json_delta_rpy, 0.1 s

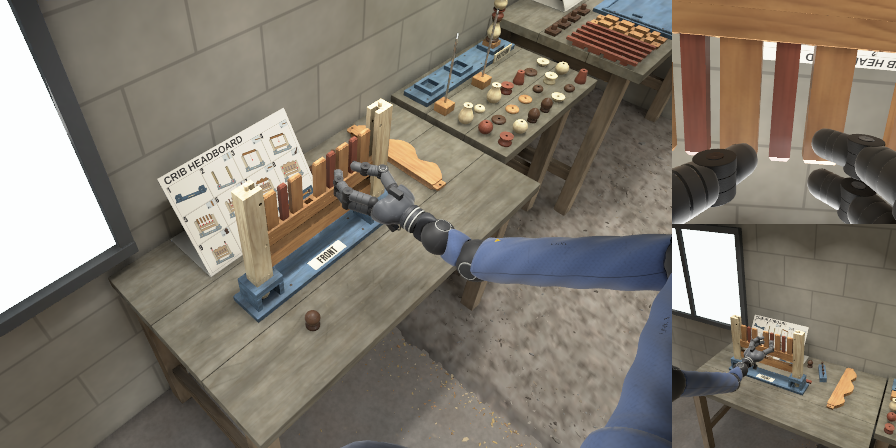R 978 -382 1018, 90 44 6, -44 90 -2, 36, tips 0 -30 177, 15 28 178, -15 28 178. Base. Camera 95 -15 1889, 63 -24 -74, -35 -94 1

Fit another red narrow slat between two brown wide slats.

{"arm": {"position": {"x": -10.1, "y": 3.5, "z": 7.2}, "rotation": {"roll": -3.9, "pitch": 0.5, "yaw": 0.9}, "grip": 0.48, "thumb": {"thumb_x": 0.0, "thumb_y": -8.3, "thumb_z": -0.1}, "index": {"index_x": 0.0, "index_y": 8.2, "index_z": 0.0}, "middle": {"middle_x": 0.0, "middle_y": 8.4, "middle_z": -0.1}}}
